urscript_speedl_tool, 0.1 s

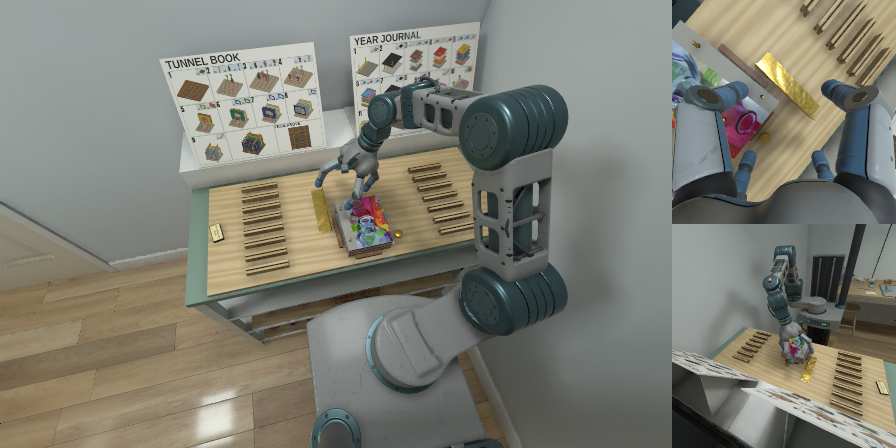R 22 615 518, -36 93 -3, -18 -4 98, 128, tips 0 -72 158, 75 0 158, 0 75 158, -75 0 158. Base. Head -10 58. Camera 738, 0 85 53, 100 0 0

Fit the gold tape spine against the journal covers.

speedl(in_tool([0.054, 0.101, 0.073, 0.22, -0.50, -1.16]), a=5)
rq_move(81)
set_thumb([0.000, 0.056, -0.001])
set_index([-0.035, 0.000, 0.000])
set_middle([0.000, -0.036, -0.001])
set_ring([0.037, 0.000, 0.000])
set_base([0.000, 0.000, 0.00])
set_head([0.00, 0.00])
